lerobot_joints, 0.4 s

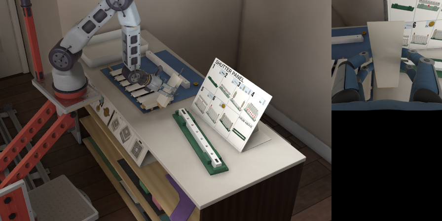R joints 52 37 144 -42 -55 90, 632 -283 161, 80 -12 -59, -17 -99 -2, 55, tips 19 -35 146, 18 36 146, -18 36 146, -18 -35 146. Torso joints 494. Base. Camera -586 -1760 1404, 51 63 -58, 78 -63 0
{"j1.pos": 52.2, "j2.pos": 37.5, "j3.pos": 144.2, "j4.pos": -42.5, "j5.pos": -55.0, "j6.pos": 90.1, "grip.pos": 44, "thumb_x.pos": 18.7, "thumb_y.pos": -35.3, "thumb_z.pos": 145.9, "index_x.pos": 18.4, "index_y.pos": 35.9, "index_z.pos": 146.1, "middle_x.pos": -18.4, "middle_y.pos": 35.9, "middle_z.pos": 146.2, "ring_x.pos": -18.4, "ring_y.pos": -35.3, "ring_z.pos": 146.2, "t1.pos": 494.1, "forward.pos": 0.0, "left.pos": 0.0, "turn_left.pos": 0.0}

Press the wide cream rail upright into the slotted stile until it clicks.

{"j1.pos": 57.7, "j2.pos": 47.1, "j3.pos": 144.1, "j4.pos": -40.6, "j5.pos": -79.2, "j6.pos": 81.9, "grip.pos": 32, "thumb_x.pos": 18.7, "thumb_y.pos": -6.7, "thumb_z.pos": 137.0, "index_x.pos": 18.4, "index_y.pos": -6.6, "index_z.pos": 130.1, "middle_x.pos": -18.4, "middle_y.pos": -6.6, "middle_z.pos": 130.2, "ring_x.pos": -18.4, "ring_y.pos": 5.8, "ring_z.pos": 131.2, "t1.pos": 494.1, "forward.pos": 0.0, "left.pos": -0.1, "turn_left.pos": 0.0}
